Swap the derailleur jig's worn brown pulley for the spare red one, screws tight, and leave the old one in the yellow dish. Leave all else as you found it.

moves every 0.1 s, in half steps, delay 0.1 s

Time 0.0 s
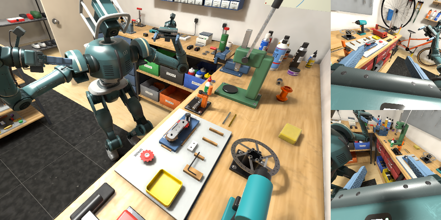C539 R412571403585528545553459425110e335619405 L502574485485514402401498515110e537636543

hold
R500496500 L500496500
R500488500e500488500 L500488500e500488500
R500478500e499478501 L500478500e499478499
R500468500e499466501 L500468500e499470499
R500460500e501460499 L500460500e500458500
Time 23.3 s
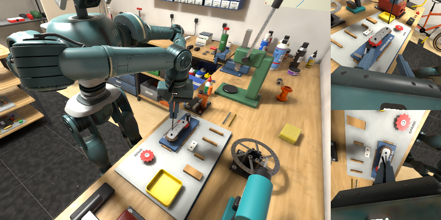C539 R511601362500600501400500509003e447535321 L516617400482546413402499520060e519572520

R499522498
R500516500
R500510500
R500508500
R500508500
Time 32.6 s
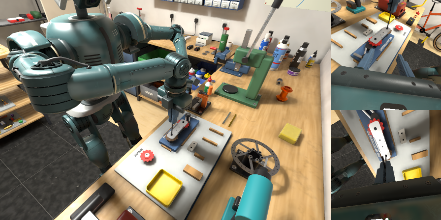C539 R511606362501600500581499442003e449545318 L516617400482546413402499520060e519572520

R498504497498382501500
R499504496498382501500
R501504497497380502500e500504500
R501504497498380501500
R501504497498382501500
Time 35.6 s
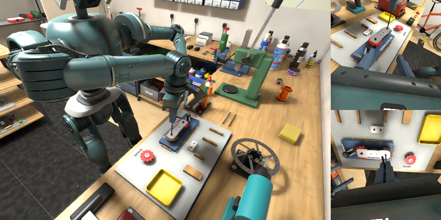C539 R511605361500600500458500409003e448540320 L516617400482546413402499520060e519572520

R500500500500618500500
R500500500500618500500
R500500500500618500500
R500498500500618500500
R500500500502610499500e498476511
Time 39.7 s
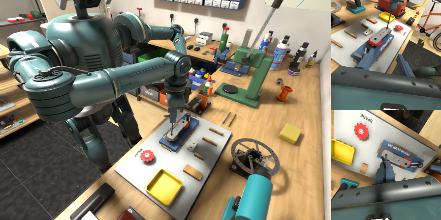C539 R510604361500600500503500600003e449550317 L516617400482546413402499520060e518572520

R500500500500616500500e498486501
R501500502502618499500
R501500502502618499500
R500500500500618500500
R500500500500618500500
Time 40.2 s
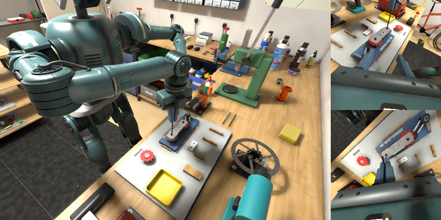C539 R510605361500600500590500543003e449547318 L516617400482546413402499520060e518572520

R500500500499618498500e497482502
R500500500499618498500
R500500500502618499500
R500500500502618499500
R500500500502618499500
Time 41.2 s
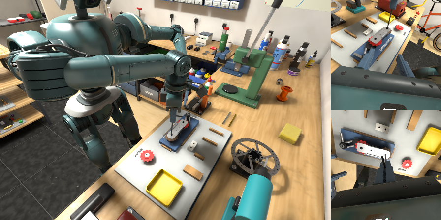C539 R511604361500600500479500402003e448540320 L516617400482546413402499520060e518572520

R500500500500618500500
R500500500500618500500e500476510
R500500500500618500500
R500500500500618500500
R500500500500618500500
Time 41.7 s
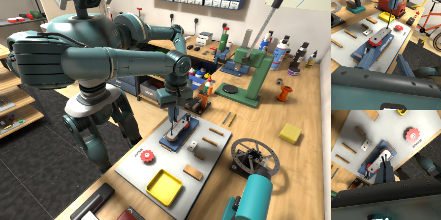C539 R510605361500600500403500475003e448535322 L516617400482546413402499520060e518572520

R500500500502610499500
R500504500502568499500
R499508498500524500500
R500510500
R498508501
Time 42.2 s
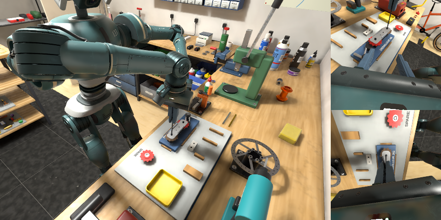C539 R510606361500600500408500538003e448532323 L516617400482546413402499520060e518572520

R500506500
hold
hold
R500504500500450500500
R500504500498402501500
R500504500498384501500
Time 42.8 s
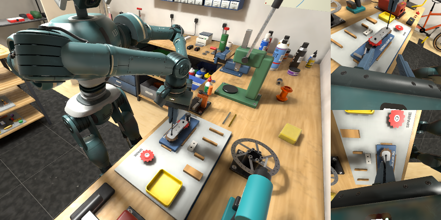C539 R510606361500600500403500525003e448533323 L516617400482546413402499520060e518572520

R499504498500380500500e500520490
R499504498501380502500
R499504498498380501500
R499504498498380501500
R499504498498380501500
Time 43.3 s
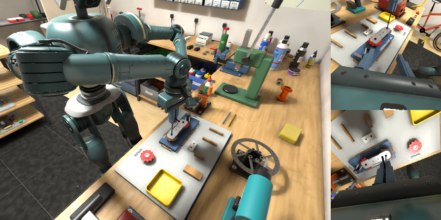C539 R511606361501600500434500425003e448538320 L516617400482546413402499520060e518572520

R499504498498382501500
R499504498498382501500e499512496
R499504498498380501500
R499504498498378501500
R499504498498380501500
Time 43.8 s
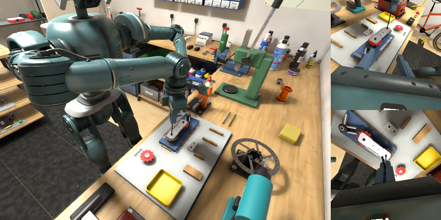C539 R511606362501600500537500407003e448542319 L516617400482546413402499520060e518572520

R498504497498382501500
R498504497498380501500
R498504497498380501500
R499504496498380501500e503506501
R501504497498380501500
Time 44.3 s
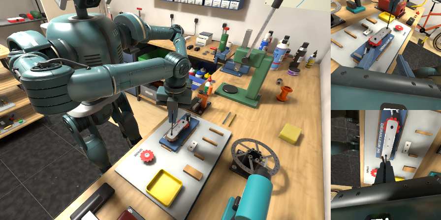C539 R510606362501600500600499493003e448546318 L516617400482546413402499520060e518572520

R501504497497380502500
R499504498497380499500
R501504497497380499500
R501504497498382501500
R501504497498382501500
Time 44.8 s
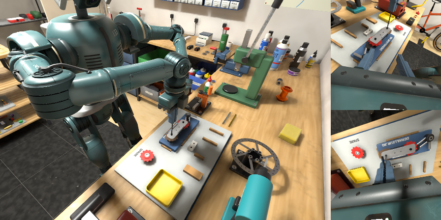C539 R510606361501600500550500586003e449549318 L516617400482546413402499520060e518572520

R501502497498388501500
R499496498500430500500
R499490498500482500500
R499490498500544500500e499482503
R500494500500592500500e499482503
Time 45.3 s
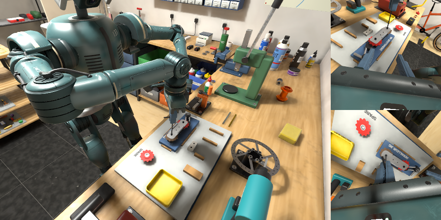C539 R510605361500600500480500598003e449550317 L516617400482546413402499520060e518572520

R501498502500614500500
R501500502500618500500
R500500500500618500500
R500500500502618499500
R500500500501618497500
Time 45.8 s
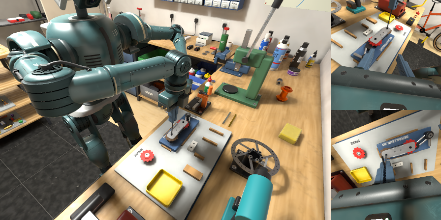C539 R510604361500600500572500570003e449547318 L516617400482546413402499520060e518572520

R500500500500618500500e501484504
R500500500500618500500
R501500502500618500500
R500500500502618499500
R502500499502618499500
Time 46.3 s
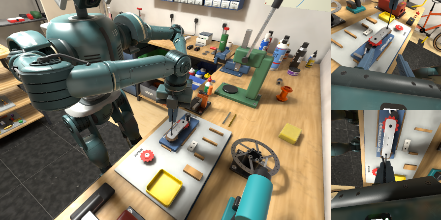C539 R510605361500600500594500467003e449544319 L516617400482546413402499520060e518572520

R502500499500616500500e499480506
R500500500500616500500
R500498500499618498500
R500498500500620500500
R500500500502618499500
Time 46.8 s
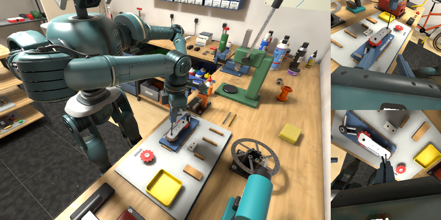C539 R510604361500600500512500401003e448540320 L516617400482546413402499520060e518572520

R500500500502618499500
R499500498500618500500e498476508
R500500500500618500500
R500500500500618500500
R500500500500618500500
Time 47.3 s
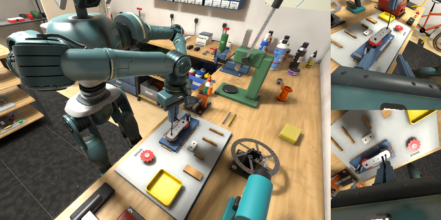C539 R510604361500600500417500445003e448535322 L516617400482546413402499520060e518572520

R500498500500618500500
R498500501502610499500
R500504500502568499500
R500508500500524500500
R500510500
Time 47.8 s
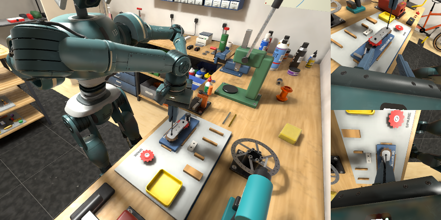C539 R510605361501600500407500536003e448530324 L516617400482546413402499520060e518572520

R500510500
hold
hold
R500504500500454500500
R500504500500408500500e501514494
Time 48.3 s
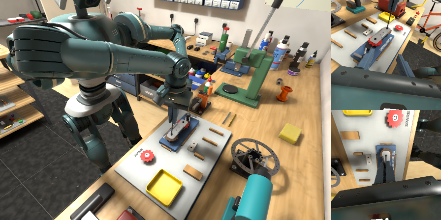C539 R510606361500600500408501538003e448531324 L516617400482546413402499520060e518572520

R500504500498390501500
R500504500498390501500
R499504498501388502500
R499504498501388502500
R499504498498390501500
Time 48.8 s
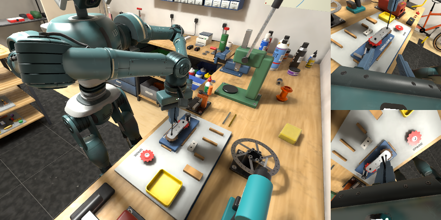C539 R511606361501600500415500447003e448535322 L516617400482546413402499520060e518572520

R499504498498390501500
R499504498498388501500
R499504498498388501500
R499504498498388501500e499510496
R499504498498388501500
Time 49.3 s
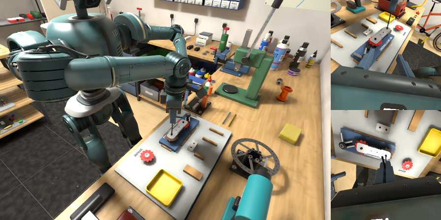C539 R511606361501600500502500400003e448540320 L516617400482546413402499520060e518572520

R499504498498388501500
R498504497498388501500
R498504497498388501500
R498504497498388501500
R501504497498390501500
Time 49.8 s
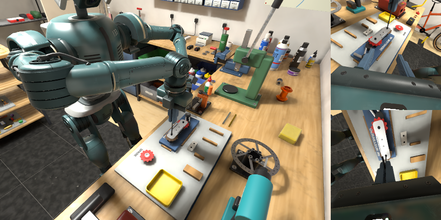C539 R510606362501600500587499451003e448544318 L516617400482546413402499520060e518572520

R501504497497390502500
R501504497498390501500
R499504496498388501500e499504498
R499504496498388501500
R501504497497388499500
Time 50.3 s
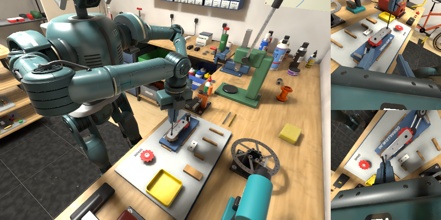C539 R510606362500600500587500549003e449547318 L516617400482546413402499520060e518572520

R501504497498388501500
R501504497498390501500
R499504498500388500500
R499502498500396500500
R499494498498434501500
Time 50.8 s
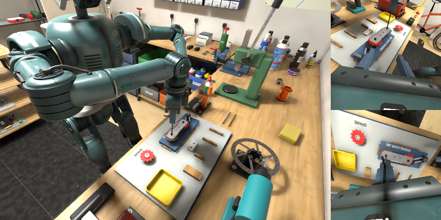C539 R510606361500600500502500600003e449549318 L516617400482546413402499520060e518572520

R500484500498482501500
R501484502500542500500
R502490503502590499500e501480504
R506492505500608500500e503480508
R509490513500610500500e509482513
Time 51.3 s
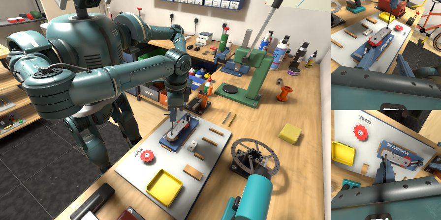C539 R510603362500600500508500600003e449547318 L516617400482546413402499520060e518572520

R514490520500612500500
R517490525502612499500
R521492527501612497500
R521496527499612498500
R521498530500612500500
